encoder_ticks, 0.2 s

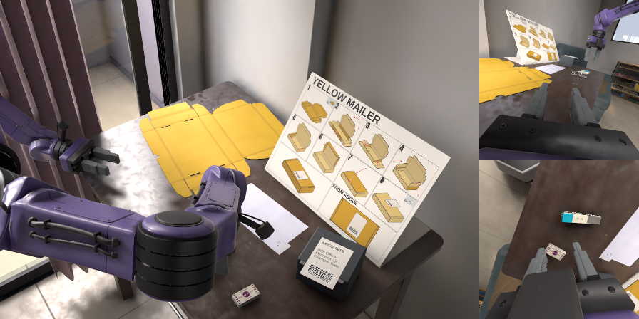R joints 125 69 27 119 -75 -69 -60, 406 -337 99, 0 0 -100, 83 55 0, 49. L joints 39 62 83 100 50 -51 22, 403 117 69, 42 -91 0, -91 -42 0, 40. Torso joints 774. Base. Camera -12 -823 957, 51 54 -67, 73 -69 0
3467,2835,2359,3398,1195,1265,1360,49,2497,2750,2987,3185,2618,1469,2294,40,774,0,0,2048

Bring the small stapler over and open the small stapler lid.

3442,2809,2384,3409,1189,1272,1111,49,2497,2750,2987,3184,2618,1468,2295,40,774,0,0,2048
